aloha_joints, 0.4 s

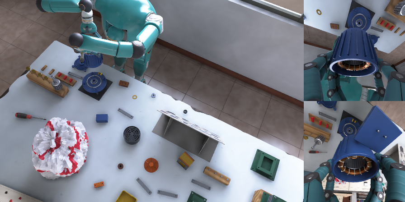R joints 112 49 -51 121 -84 97 159, 370 -13 392, 35 20 -91, -51 86 -1, 100, tips 0 -58 147, 12 55 148, -12 63 147. L joints 116 40 -69 74 -49 105 0, 413 9 394, -39 -16 -91, 36 -93 1, 103, tips 0 61 146, 12 -56 147, -12 -61 147. Torso joints 467. Base. Camera 1033 737 1529, -42 -20 -89, -50 87 4
[2.031, 0.702, -1.202, 1.291, -0.850, 1.839, -0.006, 0.82, 0.000, 0.061, 0.146, 0.012, -0.056, 0.147, -0.012, -0.061, 0.147, 1.950, 0.855, -0.893, 2.119, -1.462, 1.693, 2.772, 0.79, 0.000, -0.058, 0.147, 0.012, 0.055, 0.148, -0.012, 0.063, 0.147, 0.467, 0.000, 0.000, 0.000]

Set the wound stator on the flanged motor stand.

[2.029, 0.706, -1.198, 1.297, -0.837, 1.838, 0.001, 0.70, 0.000, 0.017, 0.143, 0.012, -0.023, 0.145, -0.012, -0.018, 0.145, 1.955, 0.856, -0.888, 2.112, -1.469, 1.692, 2.782, 0.68, 0.000, -0.015, 0.143, 0.012, 0.022, 0.146, -0.012, 0.023, 0.147, 0.468, -0.002, -0.033, -0.002]
